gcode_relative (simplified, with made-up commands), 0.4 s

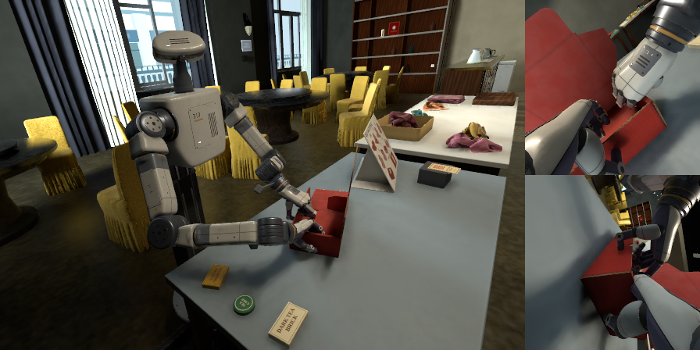R 601 -116 26, 54 28 -79, -22 96 19, 4, tips 15 39 123, 20 57 125, 5 58 124, -13 58 121, -28 59 109. L 530 -38 54, 19 -1 -98, -98 7 -19, 27, tips 16 -18 106, 16 -76 108, 7 -43 74, -10 -40 66, -22 -39 60. Base. Camera 830 -783 597, -47 79 -40, 87 48 -8

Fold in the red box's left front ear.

T1 G91 G1 X0.2 Y-1.0 Z11.9 A-3.4 B-0.3 C0.0 S0.0
T1 M100 (thumb) -1.1 -8.0 4.8
T1 M100 (index) 0.5 4.9 2.7
T1 M100 (middle) -0.2 1.3 0.3
T1 M100 (ring) -0.7 1.3 0.2
T2 G91 G1 X-23.0 Y43.0 Z-0.7 A0.2 B0.1 C-5.9 S26.6
